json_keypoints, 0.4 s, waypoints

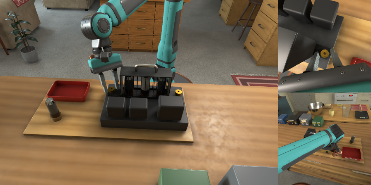R 615 -170 80, 30 25 -92, 65 -76 0, 36. Base. Camera 1117 36 547, -72 -14 -68, -21 98 2
{"arm": {"points": [578.8, -200.7, 190.8, 596.5, -149.2, 80.3, 632.8, -191.5, 80.5]}, "base": [0.0, 0.0, 0.000]}

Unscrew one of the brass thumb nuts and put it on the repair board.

{"arm": {"points": [580.1, -200.6, 190.7, 608.6, -163.1, 79.9, 621.6, -178.3, 79.9]}, "base": [0.2, 0.0, 0.001]}
